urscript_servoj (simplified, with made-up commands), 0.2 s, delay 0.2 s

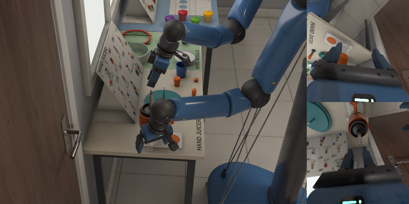R joints -39 24 92 -12 -100 36, 531 86 1072, 34 0 -94, 2 100 1, 30. L joints 19 13 85 20 -95 -80, 526 289 944, 15 -30 -94, 89 45 0, 92. Torso joints 829. Base. Camera 510 1350 1984, 1 -78 -63, -100 -2 1
right: servoj([-0.6760, 0.4136, 1.6126, -0.2155, -1.7484, 0.6274])
right: rq_move(175)
left: servoj([0.3290, 0.2200, 1.4867, 0.3439, -1.6538, -1.3923])
left: rq_move(7)
set_torso([0.829])
set_base([0.000, 0.000, 0.0000])

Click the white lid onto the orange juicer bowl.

right: servoj([-0.5317, 0.2673, 1.8694, -0.1154, -1.8443, 0.3457])
left: servoj([0.3289, 0.2196, 1.4878, 0.3437, -1.6542, -1.3920])
set_base([0.000, 0.000, -0.0001])
